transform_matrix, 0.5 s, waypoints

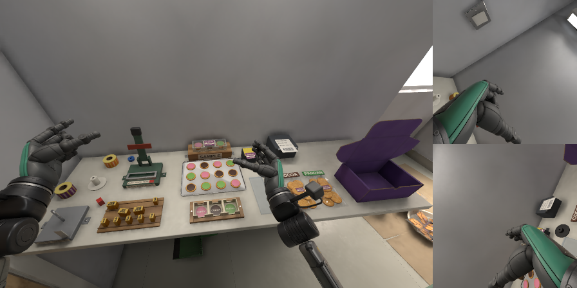R 455 -143 274, 71 68 17, 70 -71 -9, 96, tips 15 -12 123, 21 106 124, 4 106 125, -13 107 122, -28 104 102. L 457 270 383, 80 -57 17, -58 -81 0, 66, tips 15 10 124, 15 -99 126, 6 -44 75, -10 -40 66, -22 -39 60. Base. Camera 109 -10 594, 77 -9 -63, -11 -99 1
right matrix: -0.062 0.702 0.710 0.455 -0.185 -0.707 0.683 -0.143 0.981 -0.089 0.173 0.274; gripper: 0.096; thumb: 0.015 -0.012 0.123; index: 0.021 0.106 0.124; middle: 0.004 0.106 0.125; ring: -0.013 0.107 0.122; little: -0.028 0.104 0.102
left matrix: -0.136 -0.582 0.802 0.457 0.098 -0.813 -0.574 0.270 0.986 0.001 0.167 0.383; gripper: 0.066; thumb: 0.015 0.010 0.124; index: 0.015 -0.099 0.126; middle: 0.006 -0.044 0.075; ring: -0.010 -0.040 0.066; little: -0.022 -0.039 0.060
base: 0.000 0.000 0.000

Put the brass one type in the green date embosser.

right matrix: -0.062 0.702 0.710 0.455 -0.184 -0.707 0.683 -0.142 0.981 -0.089 0.173 0.274
left matrix: -0.030 -0.698 0.715 0.461 -0.089 -0.711 -0.698 0.291 0.996 -0.084 -0.041 0.339; gripper: 0.039; thumb: 0.015 -0.007 0.125; index: 0.015 -0.077 0.125; ring: -0.011 -0.040 0.067; little: -0.021 -0.040 0.059
